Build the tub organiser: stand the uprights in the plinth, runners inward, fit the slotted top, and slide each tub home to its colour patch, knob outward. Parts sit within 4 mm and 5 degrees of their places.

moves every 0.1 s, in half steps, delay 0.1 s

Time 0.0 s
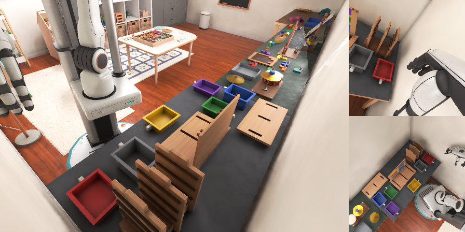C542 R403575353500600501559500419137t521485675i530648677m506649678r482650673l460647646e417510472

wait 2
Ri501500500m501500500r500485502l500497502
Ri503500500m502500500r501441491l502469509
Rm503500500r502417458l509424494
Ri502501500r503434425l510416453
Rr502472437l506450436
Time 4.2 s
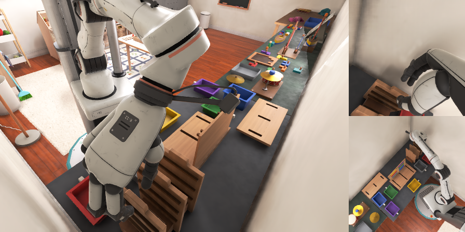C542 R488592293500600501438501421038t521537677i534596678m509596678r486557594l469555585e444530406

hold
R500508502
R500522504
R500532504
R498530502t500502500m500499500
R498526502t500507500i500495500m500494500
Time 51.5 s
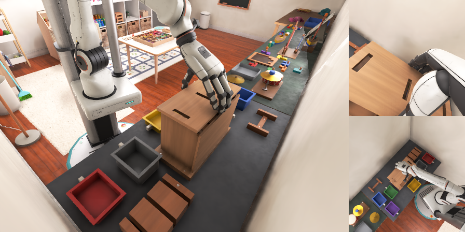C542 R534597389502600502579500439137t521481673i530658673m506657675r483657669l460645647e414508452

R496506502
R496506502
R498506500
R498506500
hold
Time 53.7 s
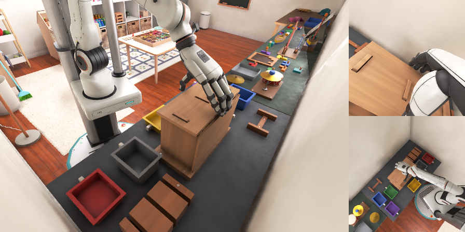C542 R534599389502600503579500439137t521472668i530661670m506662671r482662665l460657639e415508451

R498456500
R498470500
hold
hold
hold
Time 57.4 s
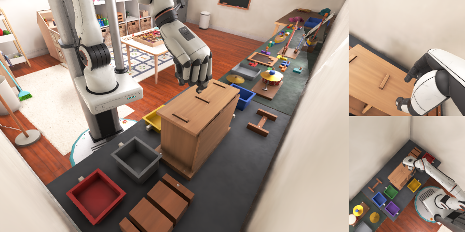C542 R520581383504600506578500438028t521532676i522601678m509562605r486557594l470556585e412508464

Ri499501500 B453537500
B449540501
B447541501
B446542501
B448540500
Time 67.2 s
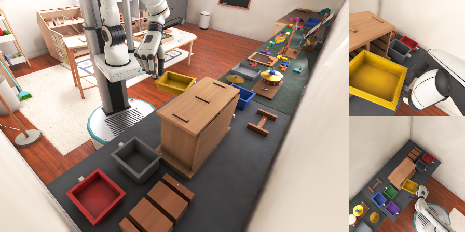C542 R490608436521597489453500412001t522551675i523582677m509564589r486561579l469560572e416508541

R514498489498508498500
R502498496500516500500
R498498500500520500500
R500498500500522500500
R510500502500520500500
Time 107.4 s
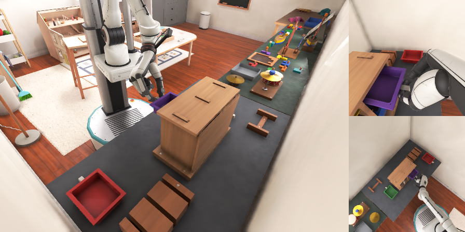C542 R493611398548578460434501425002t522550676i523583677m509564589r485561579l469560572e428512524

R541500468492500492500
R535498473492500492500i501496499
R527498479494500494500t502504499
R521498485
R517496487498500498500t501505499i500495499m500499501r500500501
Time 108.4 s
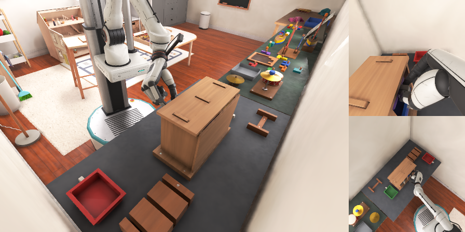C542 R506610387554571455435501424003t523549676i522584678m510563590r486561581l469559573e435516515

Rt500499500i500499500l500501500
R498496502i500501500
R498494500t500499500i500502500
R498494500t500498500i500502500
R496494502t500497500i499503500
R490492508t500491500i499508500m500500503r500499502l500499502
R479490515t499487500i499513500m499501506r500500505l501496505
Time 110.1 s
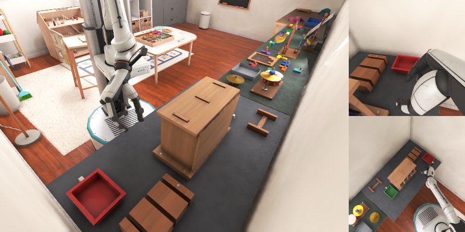C542 R467620370544583466435504424030t521531677i521602678m509561604r486558593l470555585e427517507

R413532430511500514500r500499501
R413534430509498512500
R409534426508498512500
R411536428505496514500
R415536428505494514500
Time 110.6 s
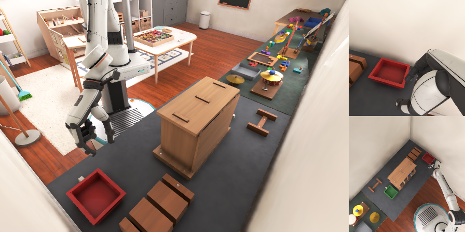C542 R443631351535590476436504423030t521531677i521602678m509561606r486557594l470555585e423528489

R421540431504494512500
R438540443502496510500
R460536460500498508500
R481520477
hold
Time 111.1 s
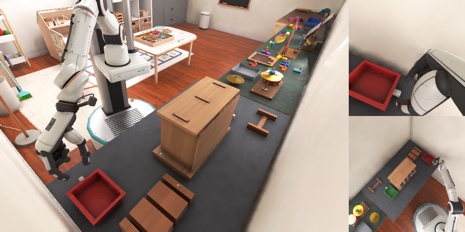C542 R426642336528594481440502420030t521531677i521602678m509562606r486557594l470555585e418543474

hold
hold
hold
hold
R502498504
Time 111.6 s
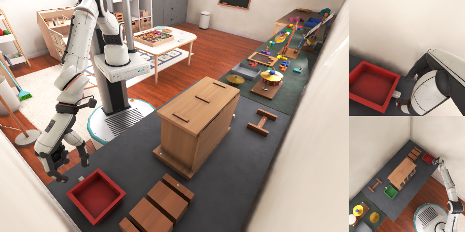C542 R426642335528594480439501420030t521531677i521602678m509561606r486557594l470555585e418544473

R504496504
hold
hold
hold
R506516498
R512536496t500503500i500497500
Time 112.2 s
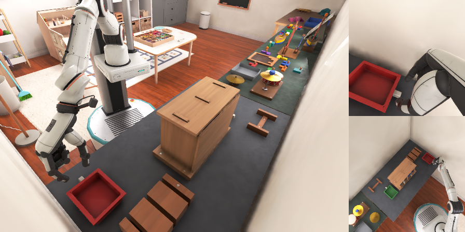C542 R427642335527594480439501420030t521531677i521602678m509561606r486557594l470555585e418543474

R512542494t500508500i500492500
R510534494t500512500i500488500
R508526494t500511500i500488500
R508522496t500510500i501487500
R504510500t500510500i501492500
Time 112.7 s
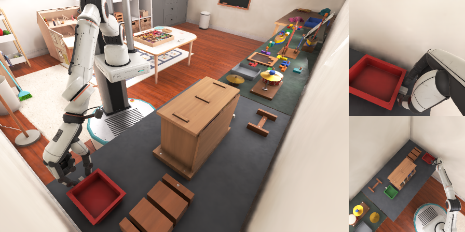C542 R430652334527594480439501420013t522542677i522591678m509562606r486557594l470555585e419549470

R502502502t500505500i501494500
Rt500499500i500498500
R500498502t500506498i501490497m500500498r500500498l500500498
Rt501515495i502483494m500499495r500500496l501500496
Rt502522493i504479492r500500496
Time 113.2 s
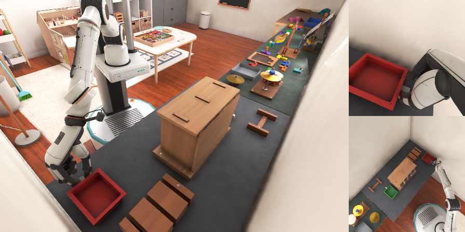C542 R430653333527594480439501420003t522548677i522582679m509562605r486557593l470555584e420550469

Rm500500495r500500496l501501496
Rt502522493i504479492m500500495r500500496l501501496
Rm500500495r500501496
Ri503478492m500500496r500501496l500501497
Rm500500496r500501496l500501497
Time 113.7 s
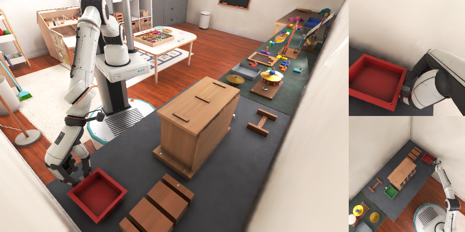C542 R430653333527594480439501420000t522550676i524581678m509561596r486557586l470557577e420550469

Rm500500496r500501496l500501497
Rm500501496l500501497
R498496502m500501497r499502498l500501498
hold
Rt503521493m500502498r499502499l500501499
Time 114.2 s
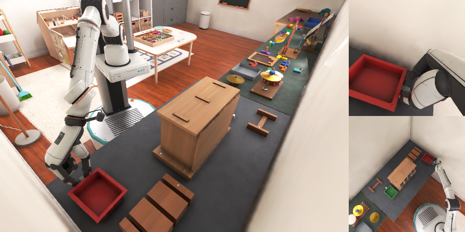C542 R430653333527594480439501420001t521550677i524581678m509562591r486559581l469558573e420550469

hold
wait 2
R500492502
R502478506
R501464514
R507450534
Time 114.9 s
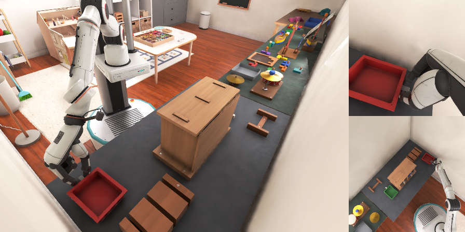C542 R430652333527594480439501421002t521550677i524581678m509564589r486560580l469559572e420549470

R512444559500500498500
R519448585498500498500
R522462601
R532470609500498498500
R540476610t504522493i503479492r500501499
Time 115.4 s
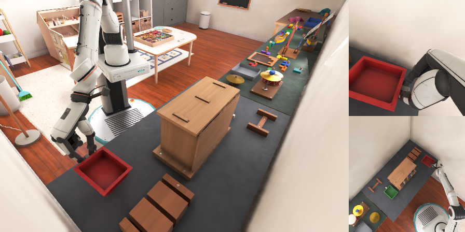C542 R433639350528593478439500421002t521550677i524581678m509564589r486560580l469559572e420532484

R548482608502496498500
R552484608502494498500
R554484604502494496500
R556484604502494496500
R556486600500494498500
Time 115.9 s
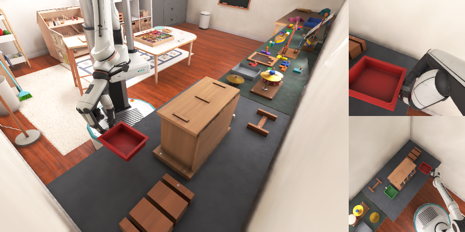C542 R445633379531593478441500419002t522550677i523581678m509564589r486561579l469559572e422517506

R560486603502492498500
R560484601502492498500
R560482601502492498500
R560482599502492498500
R562482597502492498500
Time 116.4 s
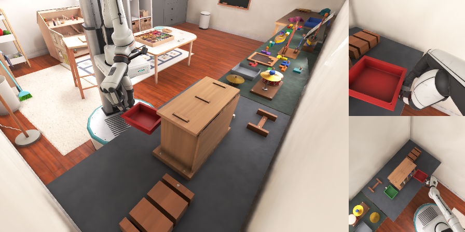C542 R461628405532592478446499416002t522550677i523581678m509564589r486561579l469559572e421510527

R564482597502490496500
R564482593502490496500
R564482587502490498500
R563482577504492498500
R556486552504494498500
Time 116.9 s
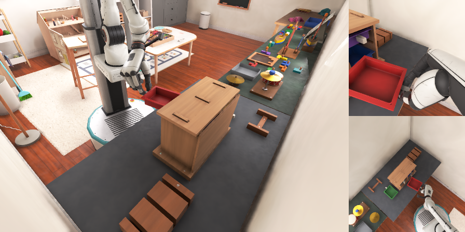C542 R479622433535591480452499412002t522550677i523581678m509564589r486561579l469559572e413508544

R545492528502494498500
R528498511
hold
hold
hold
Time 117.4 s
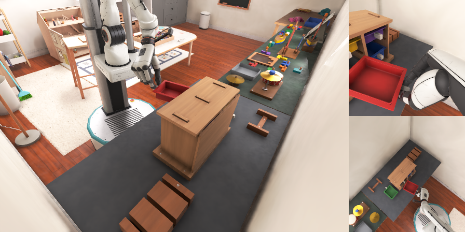C542 R487621439536592481454500411002t522550677i523581678m509564589r486561579l469559572e414508544

Rt505522493
hold
R498500500
hold
hold
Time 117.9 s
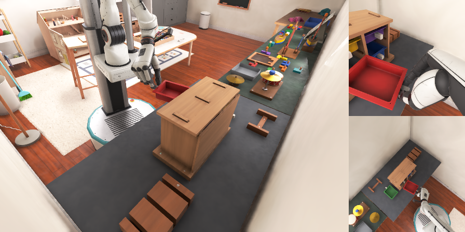C542 R487621438536591482454500411002t523550677i523581678m509564589r486561579l469559572e414508544

hold
R510498488500498502500
R523498477502496504500
R527500475
R521500481500502500500
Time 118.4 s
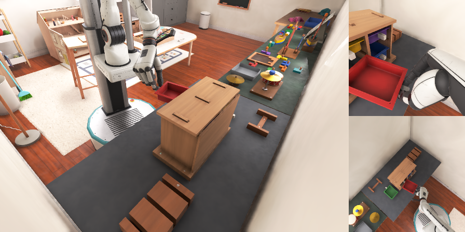C542 R490621435535592483456500410002t523550677i523581678m509564589r486561579l469559572e416508541

R510498490498510500500
R502496498498516500500
R500498502498520500500
R502498502500522498500
R514500503500520498500
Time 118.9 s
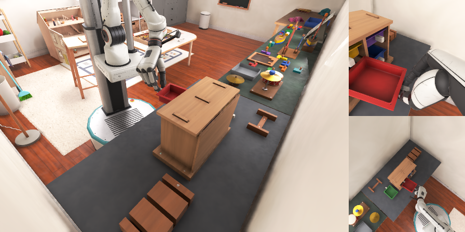C542 R492621433532592478445499417002t522550677i523581678m509564589r486561579l469559572e421509537

R524500503500516500500
R530498501500510500500
R528498499500506500500
R526502495500500500500
R524502491500496500500
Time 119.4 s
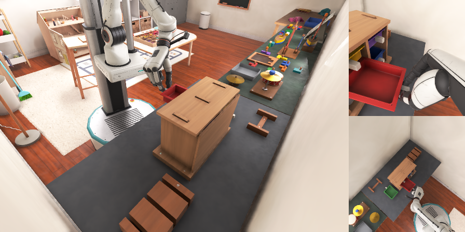C542 R500622433529592475437499423002t522550677i524581678m509564589r486561579l469559572e429510532

R514502493
R504498498500498498500
hold
hold
R498498500
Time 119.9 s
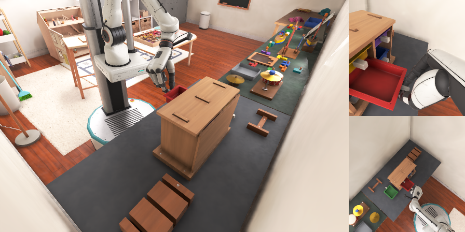C542 R502622432530592476438500422002t523550677i523581678m509564589r486561579l469559572e430511531

hold
R508500494t504517494i502483494
R525504483500498500500t504514495i501486495
R537504472t504512496i501488496
R545502466498500500500t503510497i501490497
R545500466t503509497i501492497
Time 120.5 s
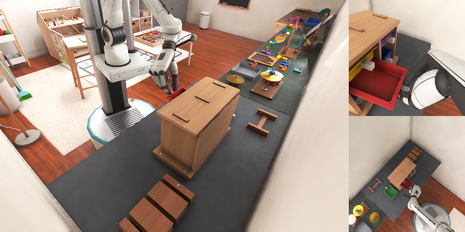C542 R507623429530592476439500421002t523549676i523581678m509564589r486561579l469559572e434512528

R545500466t503509498
R543498466t503508498i501493498
R541498466i501494498
R537498470
R531498475t502507498m500499501
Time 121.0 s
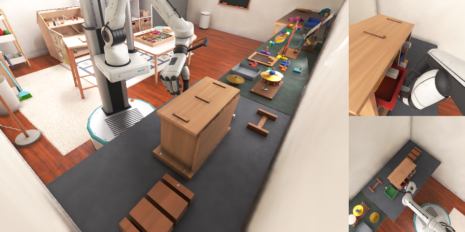C542 R520623420529592476438499421003t523548677i523581678m509564589r486561579l469559572e445517520

R525498481l501500501
R519498485500500500500r500500501
R512498489m500500501
hold
hold
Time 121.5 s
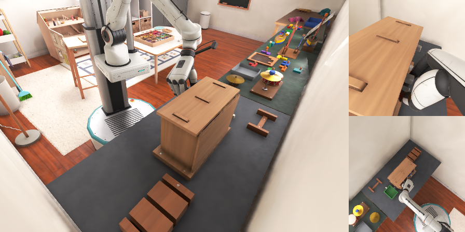C542 R526623414529593476438499421003t523548676i523581678m509563590r486561580l469559573e450521516

Rl500499501
hold
Rt501503499i500497499
R498496500t501500500i500499500l500501499
Rt500499500i500501500
R498494500t500499500i500502500
Rt500498500i500502500l501500500
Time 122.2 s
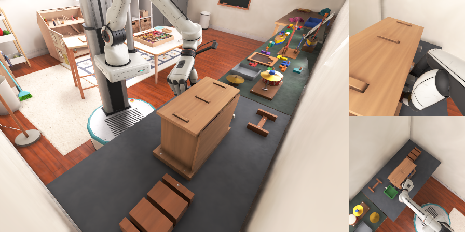C542 R527623414529592476438499421005t523547677i523582678m510564590r486561581l468559573e450521516

R498494500t500497500i499503500
R496494502t500492500i499510500m500500503r500499502l501499502
R492494506t499487500i499515500m500498509r500500505l501496505
R486490511t499484500i499517500m499500507r500499506l502496506
R477486519t499483500i499517500m499502506r500499504l501498507
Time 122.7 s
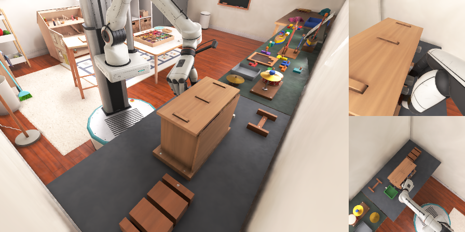C542 R526622414529592476438499421019t522538677i522593678m510563595r486560583l469558575e449521516

R477490531502496502500t500483500i500517500m500500503r500499503
R488500542504490504500t500483500i500517500m500500503r500500503l500501504
R500514552506484506500t500483500i500517500m500498505r500500503l500500503
R509524564508478508500t500487500i500513500r500500503
R517530571510472510500t500493500
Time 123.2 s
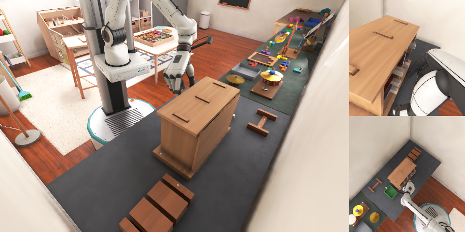C542 R523622424529594480444499417061t521510677i521622678m509563603r486559590l469556583e444517521

R527530573509470512500r500499502
R537532570509472514500
R549530566507470516500r500499501
R560528559505470516500r500499501
R568526551503472518500
